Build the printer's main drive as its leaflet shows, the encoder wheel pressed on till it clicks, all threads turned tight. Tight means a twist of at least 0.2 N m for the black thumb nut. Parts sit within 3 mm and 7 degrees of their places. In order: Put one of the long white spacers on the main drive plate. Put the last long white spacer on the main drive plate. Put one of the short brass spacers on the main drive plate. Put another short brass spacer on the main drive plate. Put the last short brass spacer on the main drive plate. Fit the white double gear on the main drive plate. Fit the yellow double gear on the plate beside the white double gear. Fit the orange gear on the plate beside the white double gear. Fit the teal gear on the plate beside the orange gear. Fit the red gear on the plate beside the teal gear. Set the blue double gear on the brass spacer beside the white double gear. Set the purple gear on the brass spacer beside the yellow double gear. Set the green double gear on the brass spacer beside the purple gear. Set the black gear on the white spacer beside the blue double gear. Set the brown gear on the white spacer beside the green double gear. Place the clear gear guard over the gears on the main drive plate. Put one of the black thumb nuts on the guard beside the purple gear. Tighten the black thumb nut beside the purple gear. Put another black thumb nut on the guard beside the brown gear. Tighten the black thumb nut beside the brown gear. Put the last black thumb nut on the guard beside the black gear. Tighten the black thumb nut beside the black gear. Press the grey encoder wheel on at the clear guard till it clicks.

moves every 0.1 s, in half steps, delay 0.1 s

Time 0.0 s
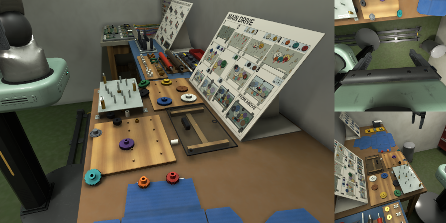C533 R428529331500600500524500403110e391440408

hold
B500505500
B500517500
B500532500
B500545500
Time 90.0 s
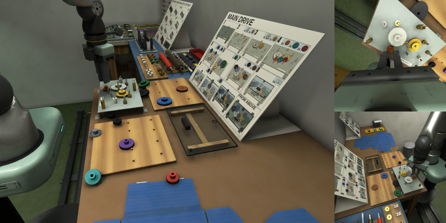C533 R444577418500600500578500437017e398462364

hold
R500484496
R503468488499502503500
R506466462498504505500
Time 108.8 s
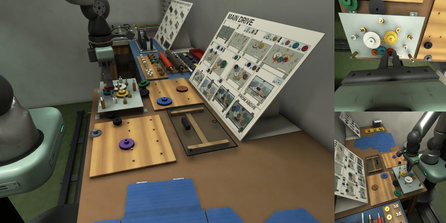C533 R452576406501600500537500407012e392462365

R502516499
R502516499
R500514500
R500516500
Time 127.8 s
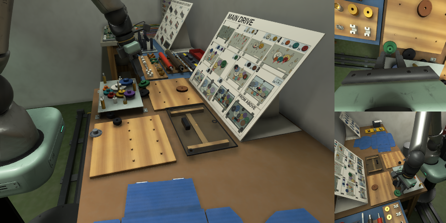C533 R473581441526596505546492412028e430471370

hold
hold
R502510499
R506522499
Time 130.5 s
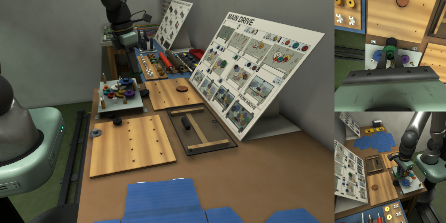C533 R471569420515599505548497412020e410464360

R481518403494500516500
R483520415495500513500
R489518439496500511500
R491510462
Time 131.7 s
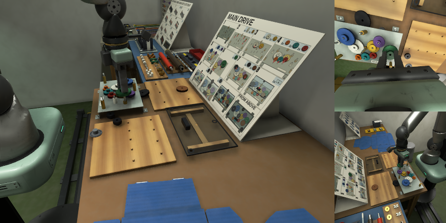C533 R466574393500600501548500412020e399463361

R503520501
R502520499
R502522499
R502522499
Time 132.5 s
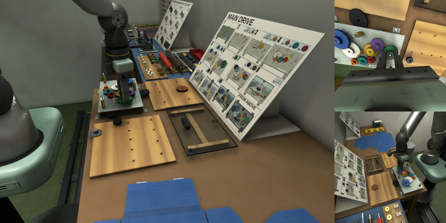C533 R466581394500600501548500412020e408463357

R502502499500500500510
R502502499500500500504
R500502500
hold
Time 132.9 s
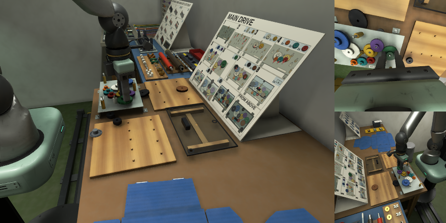C533 R466581394500600501548500412024e408464357

hold
hold
R501480502
R503462507
R513456533504508494500
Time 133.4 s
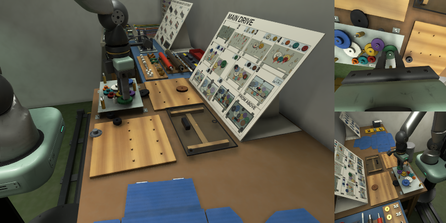C533 R467579394500600501548500412024e406463358

R527460562506516489533
R535480585507522486500
R541506593508526483500
R538534586506522484500
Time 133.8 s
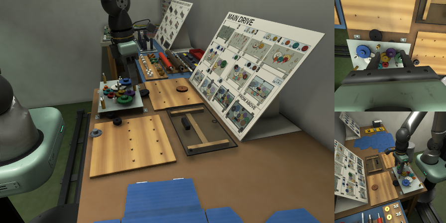C533 R473572409510599504536500407057e407463359

R529550571505518487500e592526508
R520548548505512491500
R511532528502506495500
R504516514500504496500
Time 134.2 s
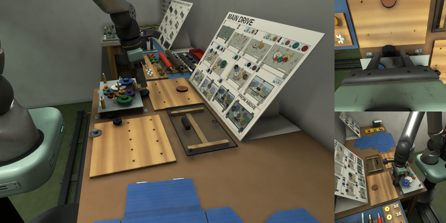C533 R478582422518598505525501403057e425468360

R502506504501502497500
hold
hold
R499512498
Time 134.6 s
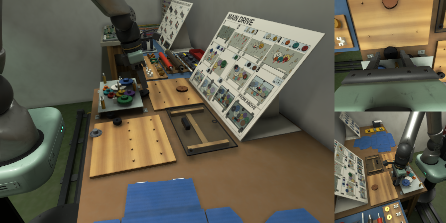C533 R479583423520598505524500403057e427469362

R497524499
R496532500
R495536498
R497530499
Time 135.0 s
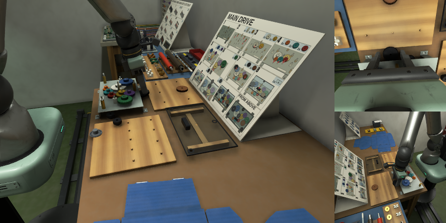C533 R478589423520598505524500403057e430470363

R498520501
R497510499
hold
hold
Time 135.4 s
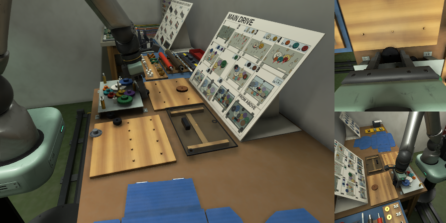C533 R477592423520598505524501403057e432472364

R500500500500500500486
hold
hold
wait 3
R510490502
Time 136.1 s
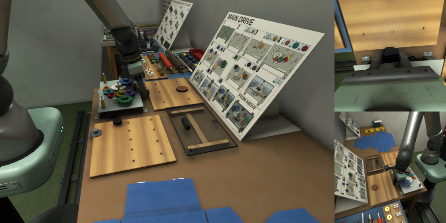C533 R477592423520598505524501403048e432472364

R517478503
R517464503
R513450505
R503432505499502503500
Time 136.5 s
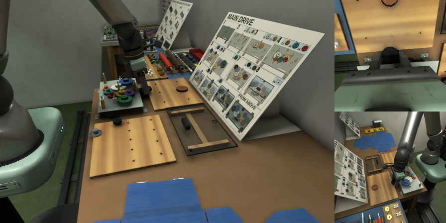C533 R480589423520598505524501403048e431471363

R484420508498506505500e454480486
R448442522499514512500
R419476534498522519500
R409504541497526521500
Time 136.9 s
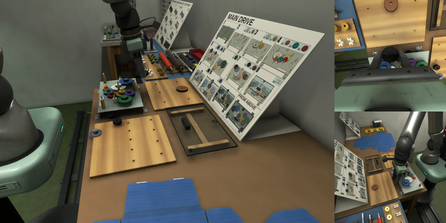C533 R476573426515599504518501402048e422467361

R413516536498524519500
R438518527500518513500
R461512516500512509500
R482506508501506506500
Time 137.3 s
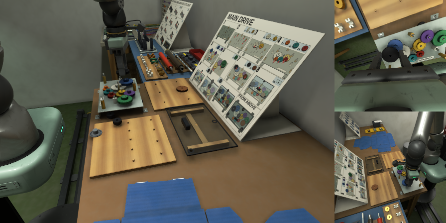C533 R458575434503600500501500400048e422467365

R495502503
R500500500
hold
R500500500
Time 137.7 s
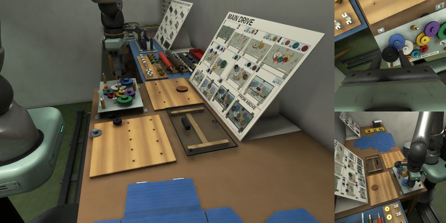C533 R455576435500600501498501400048e423468366

R500508500
R500516500
R500518500
R500516500
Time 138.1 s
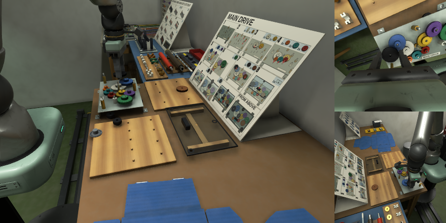C533 R455578435500600501498501400048e424468366

R500514500
R500514500
R500510500
hold
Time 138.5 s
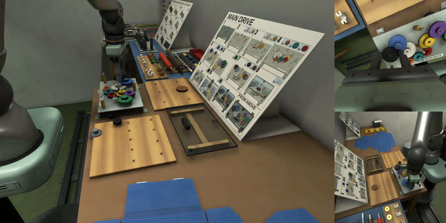C533 R455581435500600501499501400048e426469367

hold
hold
hold
R500500500500500500510
R500500500500500500504
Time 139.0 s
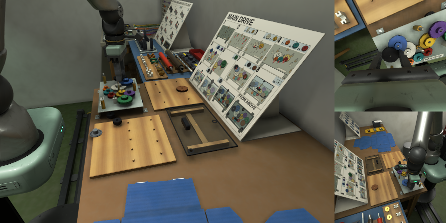C533 R455581435500600501498501400048e426469367

hold
hold
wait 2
R500482500
R508464498
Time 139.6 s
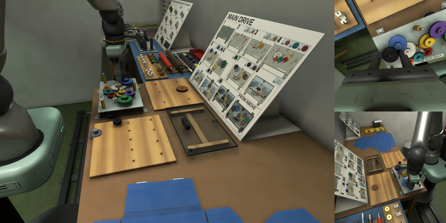C533 R455581435500600501498501400052e426469367

R538462496500498500500e502500486
R570472494500496500500e532510487
R593492492500494500500e556522492
R601512490500494500500e571532496
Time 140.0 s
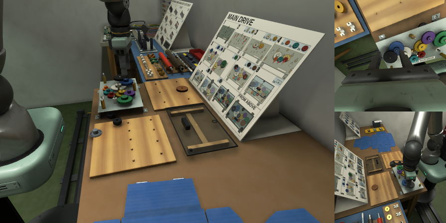C533 R464574434500600501500501400052e427469365

R606522490500494500500e573538497
R606520490499492498500e572542497
R606520490499492498500
R605520488500494500500
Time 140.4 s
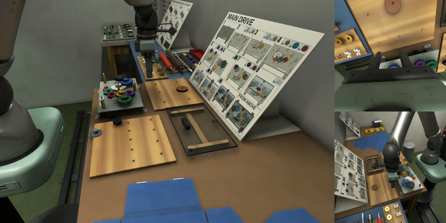C533 R487577432500600500506500400052e443477364

R600518491502494499500
R589516492
R567512493499496498500
R542508496
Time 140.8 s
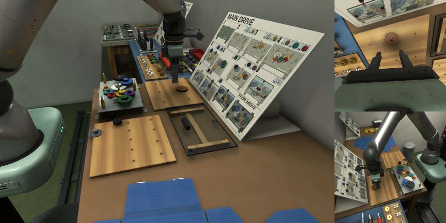C533 R508582430500600501510501400052e456488364

R519504498
hold
hold
hold
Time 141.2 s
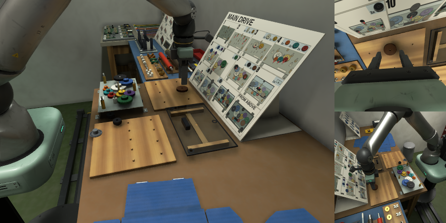C533 R514583429500600500511500401052e459491365

R501510502
R499522503
R498530501e514514496
R498532501e514514496
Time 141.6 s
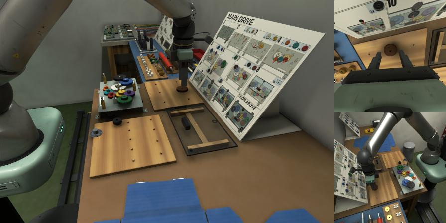C533 R514584429501600500511500401052e460491366

R500528500
R500518500
R500510500
R500504500
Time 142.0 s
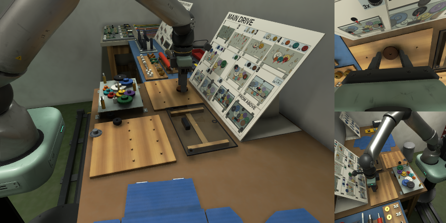C533 R514591429501600500511500401052e462494365

hold
R500500500500500500486
R500500500
hold
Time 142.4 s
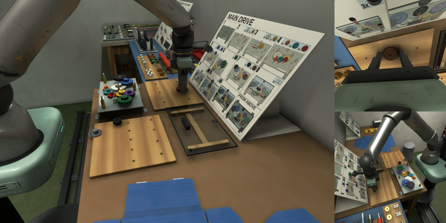C533 R514591429501600500511500401042e462494365

hold
R500500500500500500496
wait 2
R497482499
R494464496
R474454483500498500500
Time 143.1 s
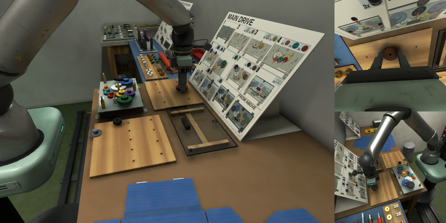C533 R514589429501600500511500401042e462493365

R450454468500496500500
R429462456500494500500
R418476452501494502500
R416484447499494503500e428448463
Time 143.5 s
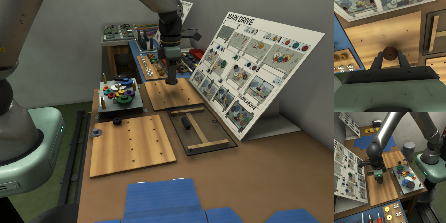C533 R502580422501600501514500401042e451483360

R415484445498494501500e421452468
R414484448500494500500
R412484448501494502500
R414490448499494503500
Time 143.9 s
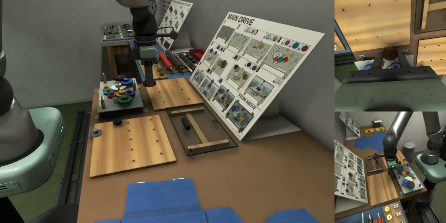C533 R485577411501600501518501402042e432471353

R414496448498494501500
R418500452
R429504456501496502500
R450504468501496502500
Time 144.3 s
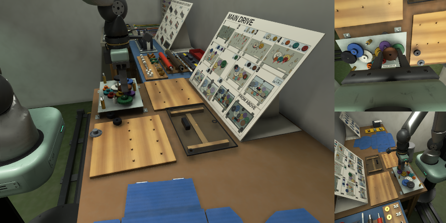C533 R464576399501600500522500403042e405463358

R467500480
R484500490498498501500
hold
hold
